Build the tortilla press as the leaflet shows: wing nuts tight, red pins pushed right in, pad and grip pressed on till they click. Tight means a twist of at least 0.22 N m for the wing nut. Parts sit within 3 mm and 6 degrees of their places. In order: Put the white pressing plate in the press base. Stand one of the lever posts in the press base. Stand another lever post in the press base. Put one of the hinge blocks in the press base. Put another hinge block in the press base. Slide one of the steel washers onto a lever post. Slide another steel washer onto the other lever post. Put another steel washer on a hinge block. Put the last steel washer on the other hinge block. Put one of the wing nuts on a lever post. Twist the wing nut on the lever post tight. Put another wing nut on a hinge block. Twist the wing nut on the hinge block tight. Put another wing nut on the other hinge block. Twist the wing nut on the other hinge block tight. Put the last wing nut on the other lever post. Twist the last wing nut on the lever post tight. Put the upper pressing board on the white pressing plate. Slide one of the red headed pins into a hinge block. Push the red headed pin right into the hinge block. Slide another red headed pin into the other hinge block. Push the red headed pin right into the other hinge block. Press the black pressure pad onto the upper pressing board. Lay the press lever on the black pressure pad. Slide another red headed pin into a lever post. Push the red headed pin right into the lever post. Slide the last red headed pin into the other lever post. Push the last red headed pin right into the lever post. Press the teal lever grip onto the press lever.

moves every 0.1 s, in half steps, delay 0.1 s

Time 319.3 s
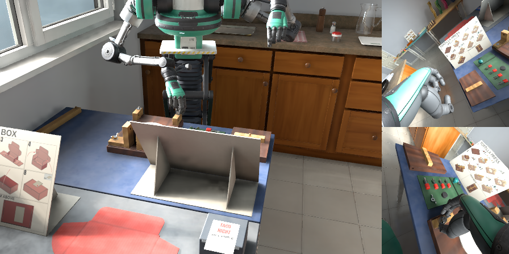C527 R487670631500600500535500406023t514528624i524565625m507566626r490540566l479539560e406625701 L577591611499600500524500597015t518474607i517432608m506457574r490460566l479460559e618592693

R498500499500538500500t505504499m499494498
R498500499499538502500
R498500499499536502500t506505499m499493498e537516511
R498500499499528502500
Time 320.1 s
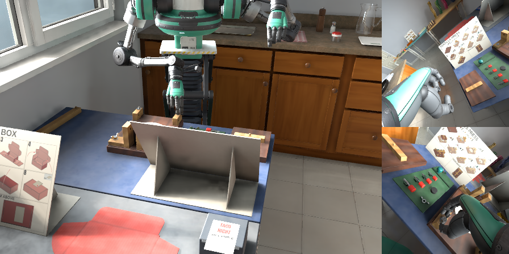C527 R487670631500600500497500400023t513527624i524565625m507567626r490540566l479539560e417630705 L577591610499600500524500597015t518474607i517432608m506457574r490460566l479460559e618592693

R497500501502514501500t510507499
R496500501500514500500t510508499m498490497
R496500501500514500500
R499500502500498500500t511508499m498490496
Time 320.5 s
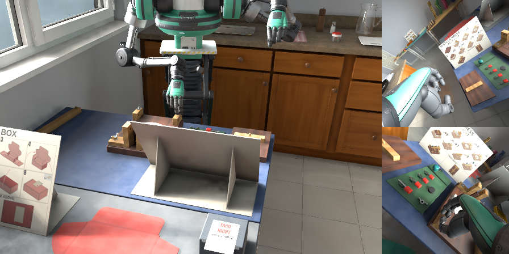C527 R487670631501600500488500401023t513527625i524565625m506566626r490540566l479539560e420631706 L577591610499600500524500597015t518474607i517432608m506457574r490460566l479460559e618592693

hold
Rt511509498m499489496
Rt511509498
Rt512509498
R499500502500498500500t512506498i500503500m499492496
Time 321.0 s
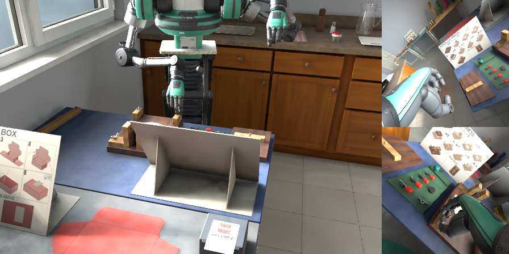C527 R487670631500600500492500400023t514528625i524565625m506566626r490540566l479539560e419631706 L577591610499600500524500597015t518474607i517432608m506457574r490460566l479460559e618592693

R499500502500486500500t512505498i500504500m498493496
R499500502500474500500i500503500m498494496
R499498502500470500500t511504498
R499492502500472500500m499495497
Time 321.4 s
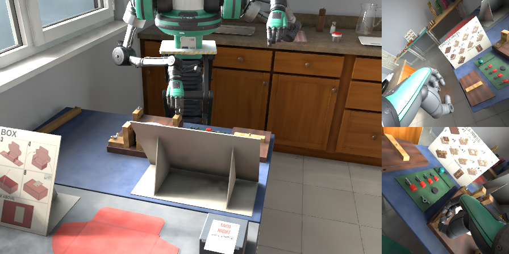C527 R487671631500600500509500400023t518529624i524568625m505565624r490540566l479539560e414629704 L577591610499600500524500597015t518474607i517432608m506457574r490460566l479460559e618592693

R502472501501482498500t507502499
R505452498501496498500m500496498
R517446489500508500500t501503500m500497499
R531460477500516500500t494498501m501503501
